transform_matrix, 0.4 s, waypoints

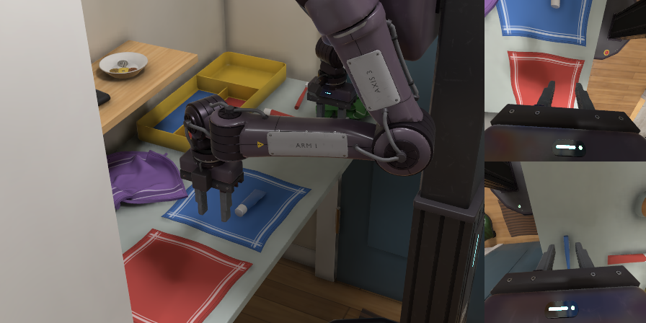R 259 -290 56, 0 0 -100, 100 0 0, 40. L 284 230 143, 0 0 -100, -100 0 0, 40. Base. Camera -323 1167 995, 42 -72 -55, -88 -48 -3
right matrix: 0.002 1.000 0.000 0.259 1.000 -0.002 -0.001 -0.290 -0.001 0.000 -1.000 0.056; gripper: 0.040
left matrix: 0.002 -1.000 0.002 0.284 -1.000 -0.002 0.000 0.230 0.000 -0.002 -1.000 0.143; gripper: 0.040
base: 0.000 0.000 0.000

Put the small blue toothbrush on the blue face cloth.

right matrix: 0.002 1.000 0.000 0.262 1.000 -0.002 -0.002 -0.291 -0.002 0.000 -1.000 0.013
left matrix: 0.002 -1.000 0.003 0.284 -1.000 -0.002 0.000 0.230 0.000 -0.003 -1.000 0.143
